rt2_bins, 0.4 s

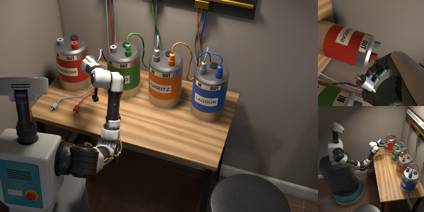R 665 -69 994, 90 -16 -41, 20 98 5, 16, tips 15 31 124, 24 63 125, 6 61 125, -10 43 56, -22 42 51. Base. Camera -834 -558 2242, 71 9 -69, 15 -99 3

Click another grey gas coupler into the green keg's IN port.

0 163 117 162 122 75 123 251 128 128 128 128 128 128 128 128 128 128 128 128 128 128 128 128 128 128
